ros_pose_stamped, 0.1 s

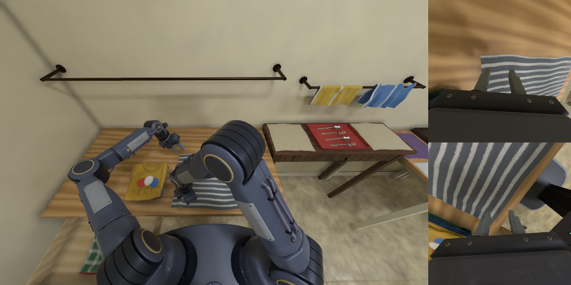R 300 130 911, 0 5 -100, -81 -59 -3, 37. L 602 215 907, 10 -41 -90, 1 -91 42, 38. Base. Head 0 49. Camera 51 2 1598, 66 0 -75, 0 -100 0
right_pose: {position: {x: 0.3003, y: 0.1297, z: 0.9107}, orientation: {x: -0.891, y: 0.452, z: 0.013, w: 0.024}}
right_gripper: {position: 0.0365}
left_pose: {position: {x: 0.6020, y: 0.2154, z: 0.9067}, orientation: {x: 0.976, y: 0.017, z: 0.045, w: 0.213}}
left_gripper: {position: 0.0378}
base: {forward: 0.0000, left: 0.0000, turn_left: 0.000}
head: {pan: 0.000, tilt: 0.851}

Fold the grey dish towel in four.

right_pose: {position: {x: 0.3000, y: 0.1066, z: 0.9100}, orientation: {x: -0.917, y: 0.398, z: 0.038, w: 0.011}}
right_gripper: {position: 0.0395}
left_pose: {position: {x: 0.6009, y: 0.2101, z: 0.9116}, orientation: {x: 0.976, y: 0.016, z: 0.053, w: 0.210}}
base: {forward: 0.0002, left: -0.0001, turn_left: 0.000}
head: {pan: -0.002, tilt: 0.851}
